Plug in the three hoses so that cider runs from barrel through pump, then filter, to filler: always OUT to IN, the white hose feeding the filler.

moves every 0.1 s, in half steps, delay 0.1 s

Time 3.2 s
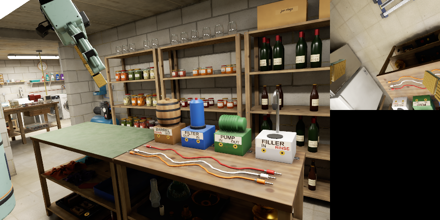C510 R453502417545589490475524594176e343335438

hold
B500496500
B500485500
B500470500
B500456500
B500447500
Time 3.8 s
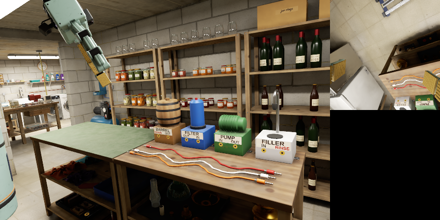C510 R460502412546588489475524594176e347335435

B500444500
B500447500
B500453500
B500463500
B500477500
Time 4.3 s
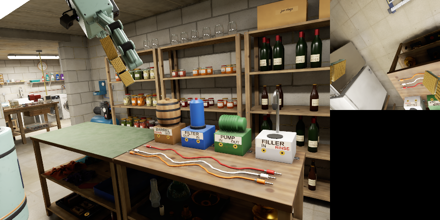C510 R482503396545589490475524594176e370335418

hold
hold
hold
hold
hold
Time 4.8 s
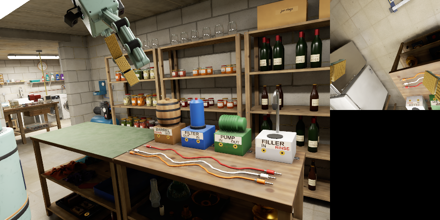C510 R484502394545589490475524594176e374335415

hold
hold
R500502500
R500506500e500506500
R500514500e500516500
R500526500e498526500
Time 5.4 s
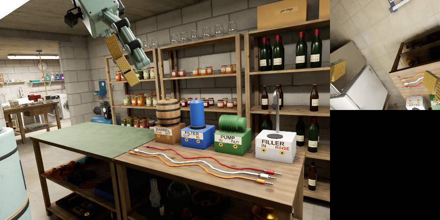C510 R484503394545589490475524594176e374335415

R500534500e498536500
R500542500e500542500
R500550500e506544499
R500554500e511546498
R500548500e504544499
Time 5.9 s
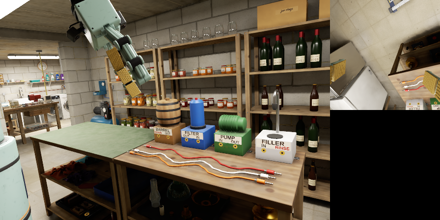C510 R484513394545589490475524594176e375345414

R498542500e500542500
R500540502e500542500
R500540500e498542500
R500542500e498542500
R500544500e500544500
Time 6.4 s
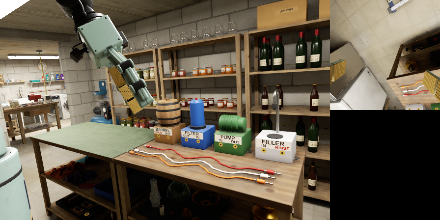C510 R484525394545589490475524594176e376356414

R500546500e502544500
R500542500e500542500
R500538500e498540500
R500540500e500540500
R500542500e500540500
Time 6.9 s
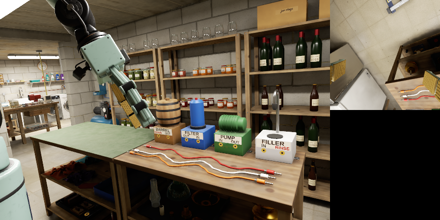C510 R484536394545589490475524594176e376367414

R500540500e498542500
R500540500e498542500
R500540500e498542500
R500544500e500542500
R500542500e500542500
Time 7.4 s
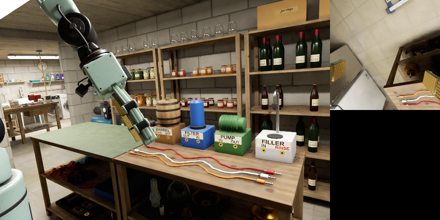C510 R485547394545589490475524594176e376378414

R500542500e498542500
R500542500e498542500
R500542502e498542500
R500540502e498542500
R500536500e494540501
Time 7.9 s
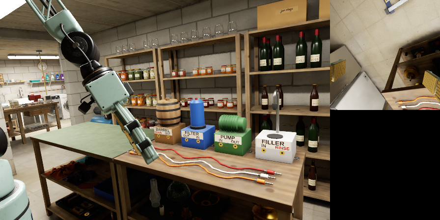C510 R485558394545589490475524594176e376389414

R500528500e488538502
R500518500e492526501
R500508500e498510500
hold
hold
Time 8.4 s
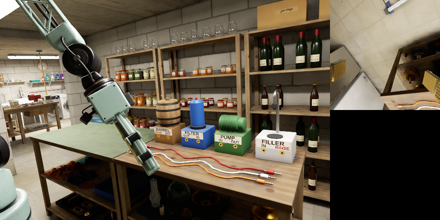C510 R484564394545589490475524594176e374397415

hold
R496504536498488502460
R494508572493474505460
R492510594487456508460
R494514598482440511460
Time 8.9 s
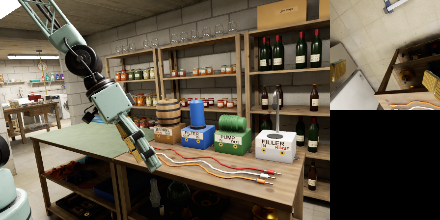C510 R484565401545589491466526591170e374397417

R491516600478430512460
R492514594477426514460
R491512588478426512460
R496514586480426513460
R494512586482426511460
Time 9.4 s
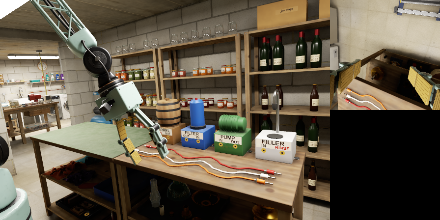C510 R482567424538592496420535548112e376397423

R492512586484426511460
R492512584484424511460
R494512584484424510464
R494512582486424510500
R492510582488424508500
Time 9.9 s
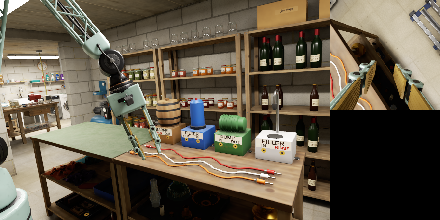C510 R481570445530596501406529481040e381399429

R494512582488424508500
R492510584488424508500
R494510584490424509500
R494512582493422507500
R494512582495422507500
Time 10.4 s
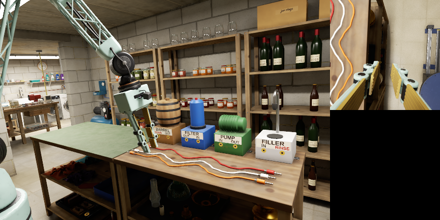C510 R479573467520598504439516422033e388402437

R494512584495422507500
R494512584497422506500
R492512584499422506500
R494512582501424504500
R494512584501424504500
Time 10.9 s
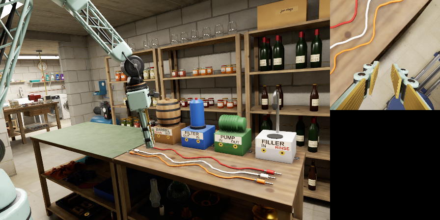C510 R477576488510599508504508400033e396406447

R494512584503422505500
R496512584506422503500
R494514582508422503500
R492512584508422503500
R496514584510424502500
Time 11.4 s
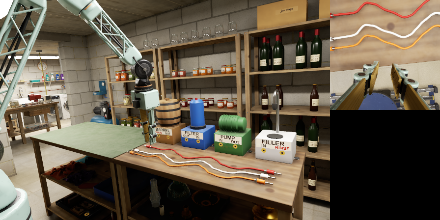C510 R476579510500599512567509426033e404411458

R494514584512424502500
R494514584514424500500
R494516586514424500500
R494516584516424501500
R496516584518424501500
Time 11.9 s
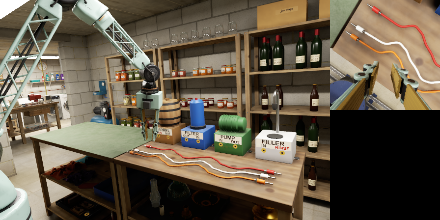C510 R474582532489598515598513488033e412419470

R494516584520426499500
R494518586523426498500
R493522592525428498500
R493524600523434498500
R495526603519450497500
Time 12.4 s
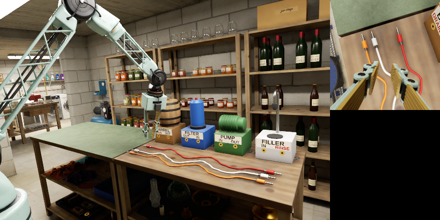C510 R472587554478596518583509554033e420429484

R494528598515466496500
R494526582511480498500
R496522562507490497500
R498512534
hold
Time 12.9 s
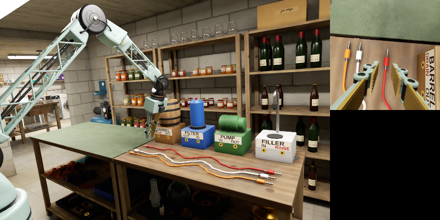C510 R471593577474595519564502577033e424441498

hold
hold
R494526499504500501500
R490552498
R490566500502502500500
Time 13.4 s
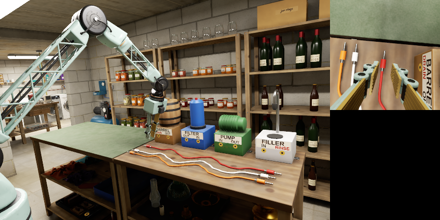C510 R470595578475594521564500577033e424441499

R492556501
R494544501
R497530504
R498514502
hold
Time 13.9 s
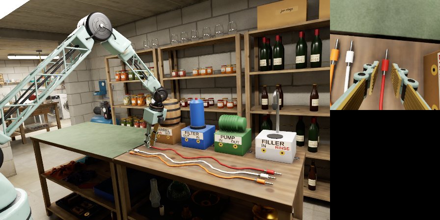C510 R468609579474594522564500577033e428447503

hold
R500500500500500500468
hold
R500502500
hold
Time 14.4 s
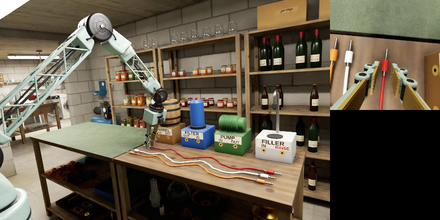C510 R468610579474594522564500577024e428447503

hold
hold
hold
hold
R503480496500506500500
R505462495500514500500
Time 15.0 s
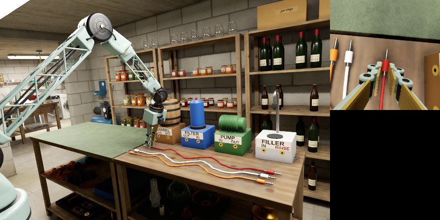C510 R468610579474594522564500576016e428447503

R507456493500526500500
R507470495500534500500
R505476495500536500500
R505476495500536500500
R507476493500538500500
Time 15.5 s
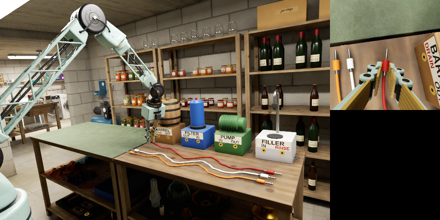C510 R470601577481594528583499556016e424440497

R507480493500538500500
R508480489500536500500
R510482489498536500500
R512482488498538500500
R514486488498538500500
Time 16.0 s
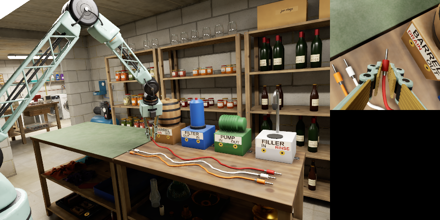C510 R472595575492594533597500525016e418432492

R516490487500536500500
R518492487500536500500
R519498485500538500500
R520504487498538500500
R522506491498538500500
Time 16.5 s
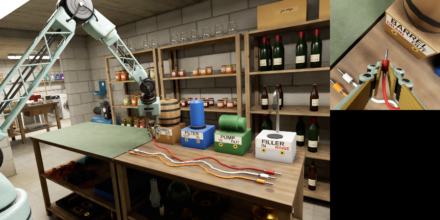C510 R477594571503594534600501490016e415428488

R521510495498538500500
R520512499500538498500
R520512501500538498500
R519512505498538500500
R519512509498536500500
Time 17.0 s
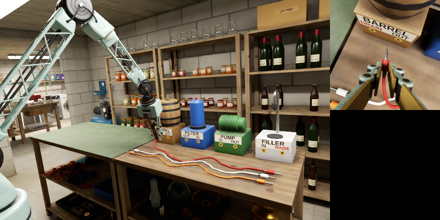C510 R482596571514594531590501457016e413429490

R520516515498530500500
R519516519500520498500
R514510514500510498500
hold
hold
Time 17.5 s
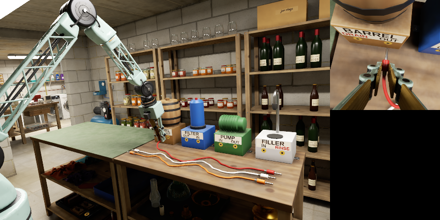C510 R487599574519594527580501440016e414432495

hold
R500500500
R502500500500502500500
R505500505
R510500514
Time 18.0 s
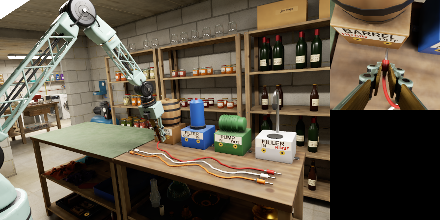C510 R487599574520594527580501440016e414432495

R515500521
R516500523
R516500523
R517498521502500498500
R515498519
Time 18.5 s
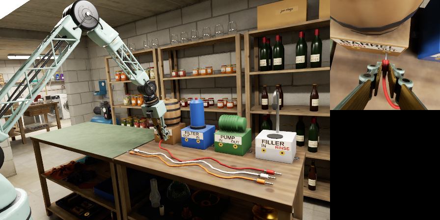C510 R491600579519595526580501440016e416435498

R517496521
R518496523
R517496521
R520496526505500497500
R523496530
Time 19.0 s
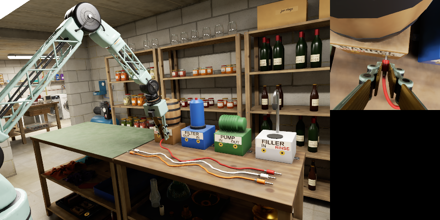C510 R492599581517595525580501440016e417437500

R527498533
R529496533
R524494528
hold
R515492517
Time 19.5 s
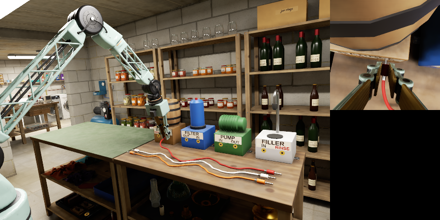C510 R494600584516596524580501440017e419439502

R509494508510502491500
R504494501
R500494498
R501494496
hold
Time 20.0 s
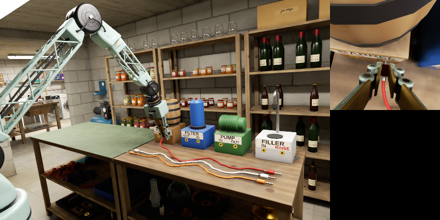C510 R493600584519594528580501440016e418438500

hold
R499494496500502500510
R499494496500502500509
hold
hold
R498506498
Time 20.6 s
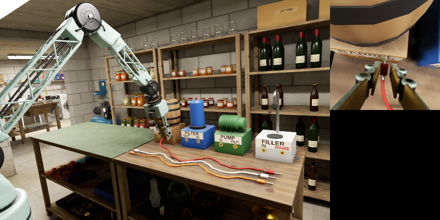C510 R494599583520594528580501440026e418437500

R495514493
R493516491
R495512493
R496506497
hold
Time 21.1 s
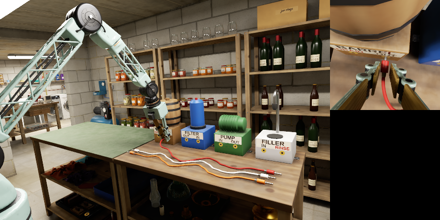C510 R492602582520594528579501439025e418438500

R500500500
hold
R500500500500498500475
hold
R500500500500500500500
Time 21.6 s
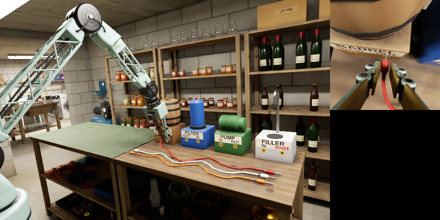C510 R492602582520594528580501440025e418438500

hold
hold
hold
R504498503
R510498512
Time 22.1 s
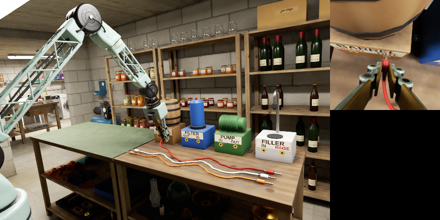C510 R492602582519594528580501440015e418438500

R515496517
R520496524
R524496526
R527496531
R527496533
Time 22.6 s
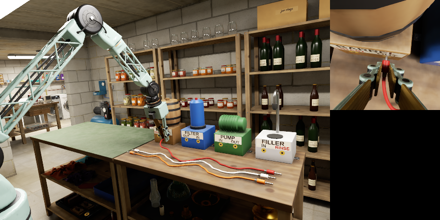C510 R492602582517595525580501440016e419439501

R525496531
R520496524
hold
R512496512
R506498503
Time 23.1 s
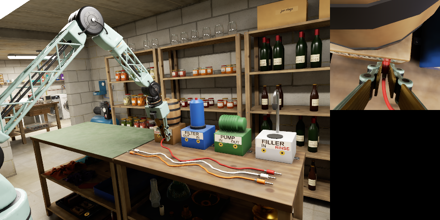C510 R494602585518595526580501440015e420440502

R501498496
R497498491
R495496491
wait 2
R495496491500502500516
hold
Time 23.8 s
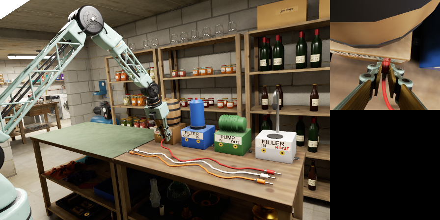C510 R494603585519594528580501440015e419439501

hold
hold
hold
hold
R499482492
